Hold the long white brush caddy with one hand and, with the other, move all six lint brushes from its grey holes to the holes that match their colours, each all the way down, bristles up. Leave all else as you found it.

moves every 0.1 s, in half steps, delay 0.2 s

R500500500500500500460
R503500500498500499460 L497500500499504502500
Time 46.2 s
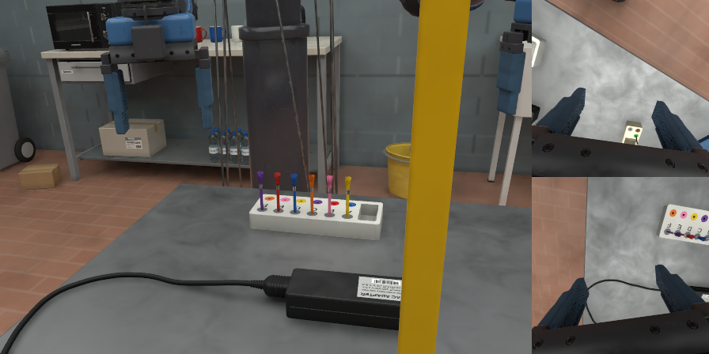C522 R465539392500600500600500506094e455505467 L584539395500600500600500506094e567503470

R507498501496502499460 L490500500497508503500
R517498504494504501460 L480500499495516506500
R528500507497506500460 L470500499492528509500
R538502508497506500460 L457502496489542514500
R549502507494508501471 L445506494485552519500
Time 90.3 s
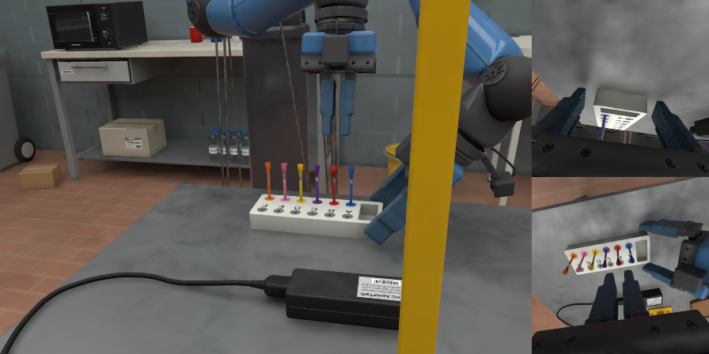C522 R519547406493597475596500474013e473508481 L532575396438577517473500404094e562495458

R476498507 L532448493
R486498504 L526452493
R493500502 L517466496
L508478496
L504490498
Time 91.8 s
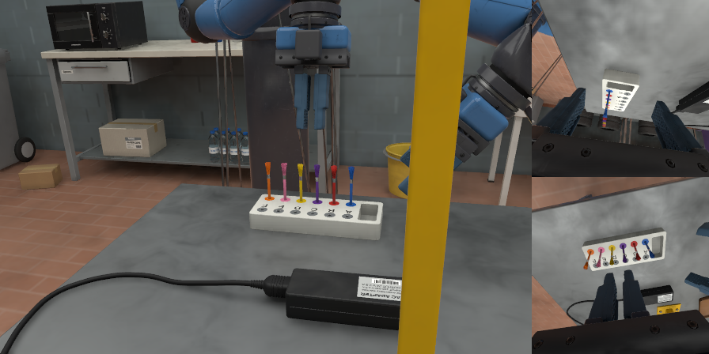C522 R511546408493597475596500474013e468510484 L541560393438577517473500404094e566496461

done
